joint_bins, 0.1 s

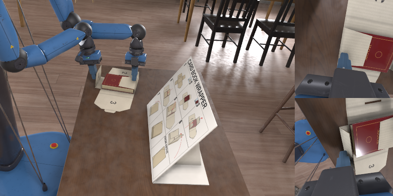R joints -54 5 98 -11 -95 -35, 351 95 49, 22 -1 -98, 97 -3 22, 0. L joints -5 16 83 9 -96 -86, 537 136 43, 3 -16 -99, -100 3 -4, 0. Torso joints 727. Base. Camera 631 -1012 749, -1 82 -58, 99 9 11

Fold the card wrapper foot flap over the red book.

127 128 125 128 132 129 0 128 128 128 128 128 128 1 128 128 128 128
